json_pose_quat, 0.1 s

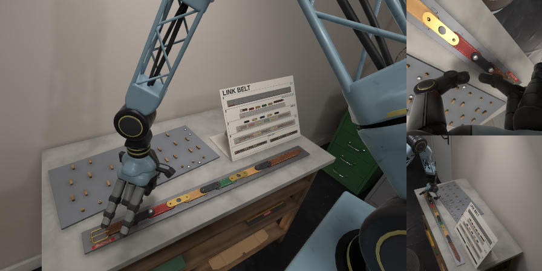R 583 119 70, -2 6 -100, -43 90 7, 17, tips 0 -21 158, 30 124 157, 0 19 160, -30 123 159. Camera 161 298 633, 57 -57 -59, -67 -74 6
{"arm": {"position": [0.583, 0.119, 0.070], "rotation": [0.005, 0.220, -0.975, -0.032], "gripper": 0.017, "thumb": [0.000, -0.021, 0.158], "index": [0.030, 0.124, 0.157], "middle": [0.000, 0.019, 0.160], "ring": [-0.030, 0.123, 0.159]}}

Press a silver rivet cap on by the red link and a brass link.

{"arm": {"position": [0.602, 0.122, 0.075], "rotation": [0.000, 0.069, -0.997, -0.033], "middle": [0.000, 0.019, 0.159], "ring": [-0.030, 0.125, 0.157]}}
